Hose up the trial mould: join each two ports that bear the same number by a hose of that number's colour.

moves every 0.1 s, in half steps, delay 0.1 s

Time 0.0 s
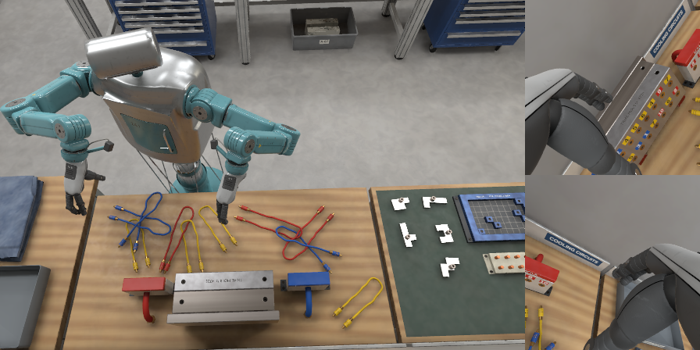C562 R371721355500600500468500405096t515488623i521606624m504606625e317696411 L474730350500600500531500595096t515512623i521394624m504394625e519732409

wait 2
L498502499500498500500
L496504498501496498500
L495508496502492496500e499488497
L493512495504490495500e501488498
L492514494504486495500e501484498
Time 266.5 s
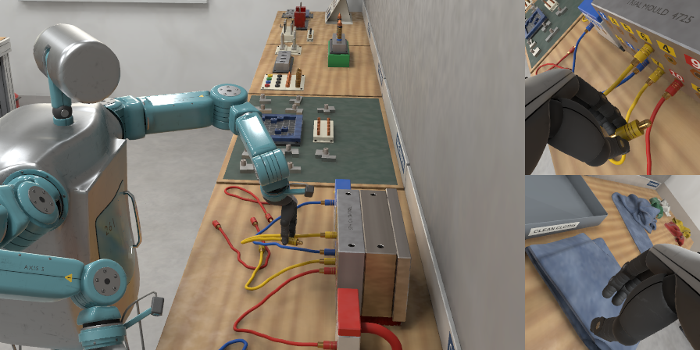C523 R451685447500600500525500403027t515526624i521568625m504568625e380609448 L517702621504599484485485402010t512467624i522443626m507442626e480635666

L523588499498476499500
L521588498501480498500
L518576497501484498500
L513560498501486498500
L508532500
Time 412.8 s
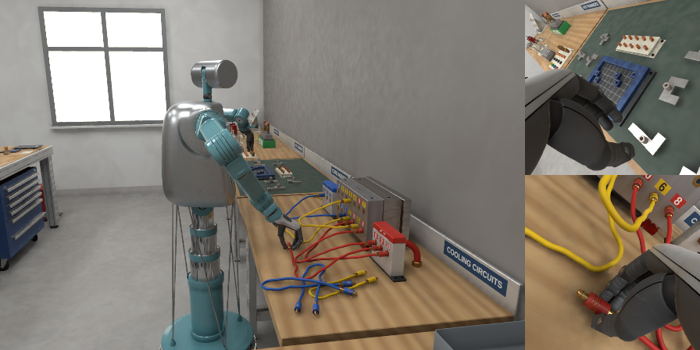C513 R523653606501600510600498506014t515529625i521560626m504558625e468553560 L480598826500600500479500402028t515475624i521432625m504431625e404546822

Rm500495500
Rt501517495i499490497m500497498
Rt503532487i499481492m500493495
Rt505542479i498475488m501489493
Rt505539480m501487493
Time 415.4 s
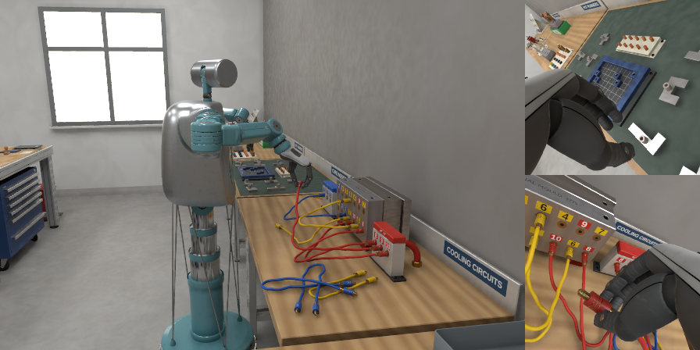C513 R534590607504599509590501456010t514533624i521559625m505557625e464544559 L480598825500600500479500402028t515475624i521432625m504431625e404546822

R565486513502562501500
R569504513500562500500
R570516511499562502500
R567532512499558502500e595510559
R563548512500552500500
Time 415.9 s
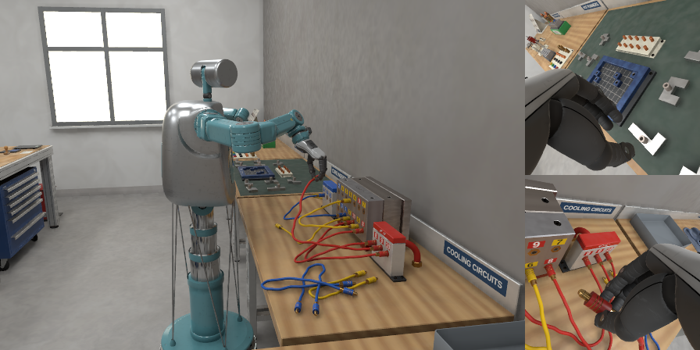C513 R551589610507599508553503415010t514533624i521559625m504557625e492546571 L480598825500600500479501402028t515475624i521432625m504431625e404546822

R556564508500544500500
R547578507500538500500
R536586505498530499500
R529586506498524499500
R523576504501518498500
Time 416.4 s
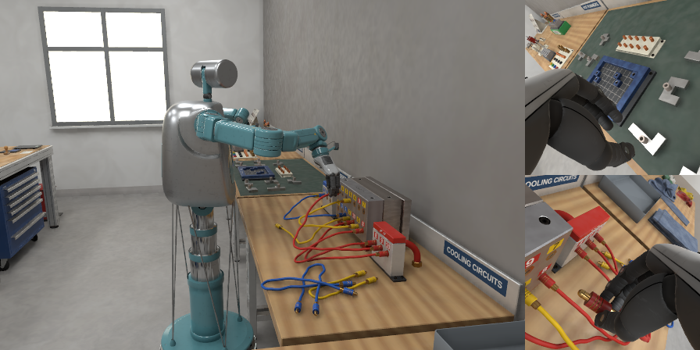C513 R564608612508600505520503402010t514533624i521558625m504557625e505555583 L480598825500600500479500402028t515475624i521432625m504431625e404546822

R517562503501514498500e515520523
R509536501
hold
hold
hold
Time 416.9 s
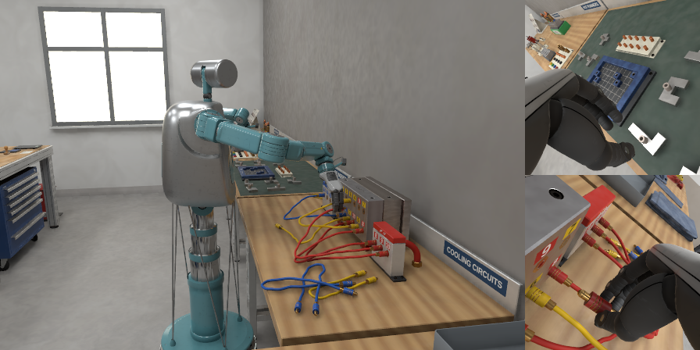C513 R567619612510599505512504401010t514533624i521558625m504557625e507557586 L480598825500600500479500402028t515475624i521432625m504431625e404546822

hold
R521498503498502503500
R542498508499506506500
R549498511500506507500
R546498509499506506500
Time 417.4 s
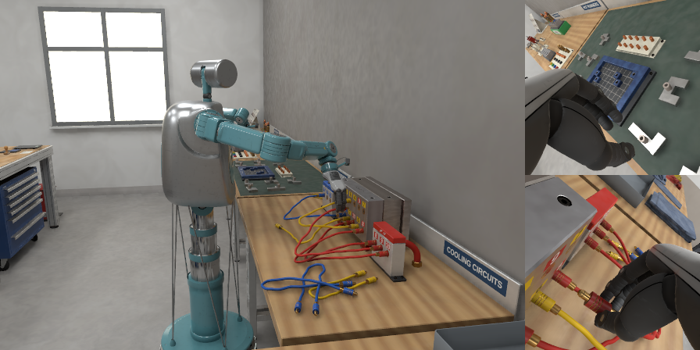C513 R572619613507600504510504401010t514533624i521558625m504557625e511558592 L480598825500600500479500402028t515475624i521432625m504431625e404546822

R536496505
R526498504499502502500
R521500503
R520500505
R518498506501502498500
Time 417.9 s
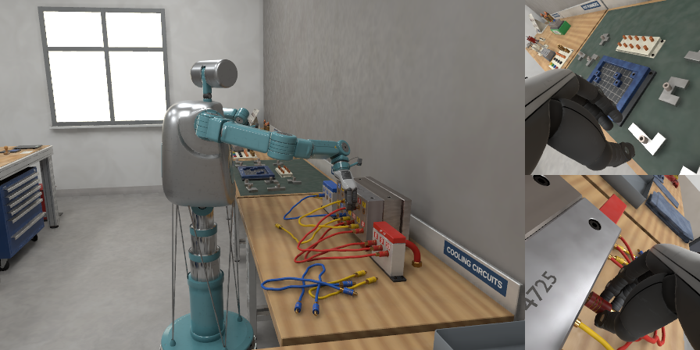C513 R580618614504600504507503400010t513533624i521558625m504558625e516558600 L480598825500600500479500402028t515475624i521432625m504431625e404546822

R518496508502504497500
R518496508
R512498507
R509498508499500497500
hold
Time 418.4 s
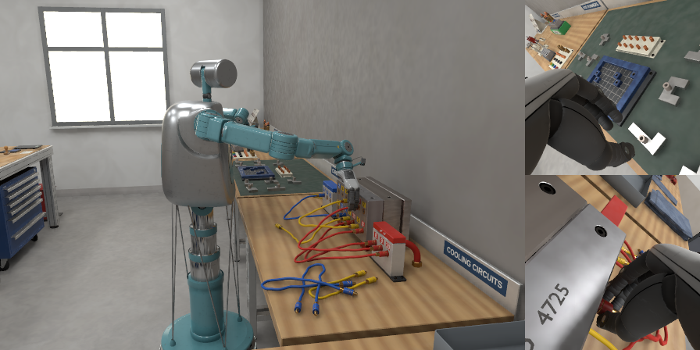C513 R582618614504600504505504400010t511534623i521559625m504558626e517558602 L479598825501600500479501402028t515475624i521432625m504431625e404546822

hold
Rt508538481m501484492
Rt507529488i499481492m501490495
Rt505510497i500496498m501500498
Rt504495501i500506500m501507500
Rt504493501i500507500m501507499
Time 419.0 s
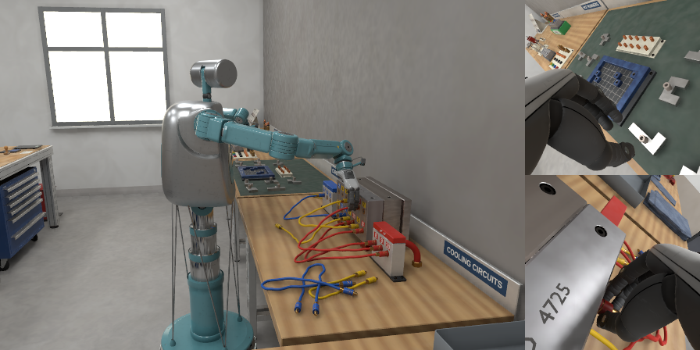C513 R582618615505600503504503400011t511534623i521561626m504561626e517558603 L479598825501600500479501402028t515475624i521432625m504431625e404546822

Rt504491501i500506500m500506500
Rt501495501i500504500
Ri500501500
R497500498500498500500t499501500i500499500m500499500
R489504496501494494500
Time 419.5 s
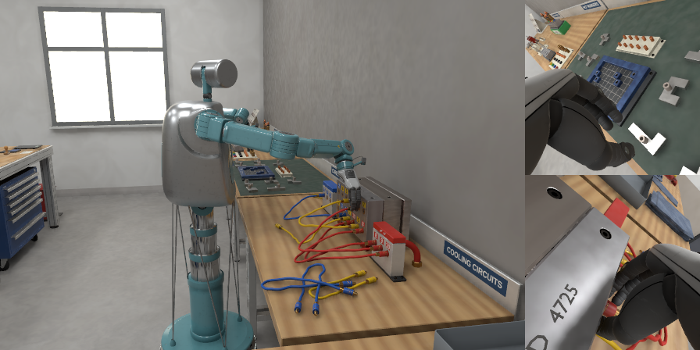C513 R583618616505600504505503400026t516526625i521568625m504568626e517558603 L480598826500600500479500402028t515475624i521432625m504431625e404546822

R476506493502490489500
R470508492501488487500m500499500
R472506493501488487500
R481504496502492492500
R494502499502498497500
